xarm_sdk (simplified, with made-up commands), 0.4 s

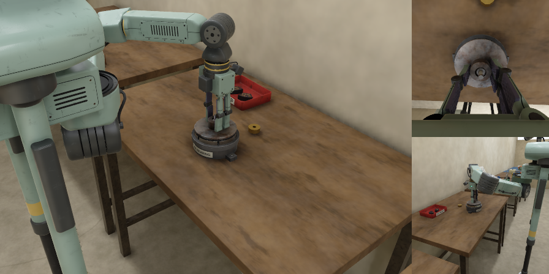R 578 36 850, 0 0 -100, 4 -100 0, 40. Base. Camera 6 -694 1404, 50 67 -55, 81 -59 0
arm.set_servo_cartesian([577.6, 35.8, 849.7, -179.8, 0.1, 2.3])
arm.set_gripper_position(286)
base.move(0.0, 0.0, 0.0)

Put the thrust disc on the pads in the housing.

arm.set_gripper_position(387)
base.move(-0.1, 0.0, 0.0)
